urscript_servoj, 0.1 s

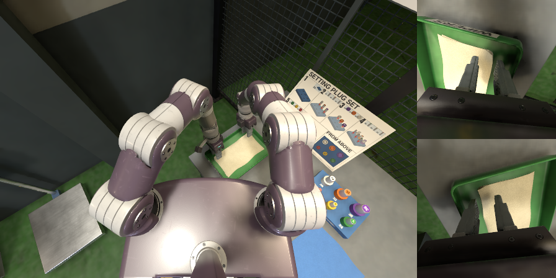R joints -3 66 36 45 -14 49 -113, 478 -204 40, -24 -19 -95, -76 -57 31, 30. L joints -29 58 34 74 39 26 -62, 354 -42 41, -24 -19 -95, 77 56 -30, 30. Torso joints 890. Base. Head 0 63. Camera 8 -1 896, 45 0 -89, 0 -100 0
servoj([-0.0596, 1.1508, 0.6223, 0.7915, -0.2372, 0.8495, -1.9690]) # right
rq_move(175) # right
servoj([-0.4987, 1.0092, 0.5900, 1.2952, 0.6816, 0.4584, -1.0861]) # left
rq_move(175) # left
set_torso([0.890])
set_base([0.000, 0.000, 0.0000])
set_head([-0.0002, 1.1013])

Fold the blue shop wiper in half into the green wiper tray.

servoj([-0.0461, 1.0374, 0.6758, 0.8674, -0.2012, 0.7724, -2.0051]) # right
servoj([-0.5235, 0.9456, 0.5772, 1.3725, 0.6020, 0.3985, -0.9894]) # left
set_base([0.000, 0.000, 0.0003])
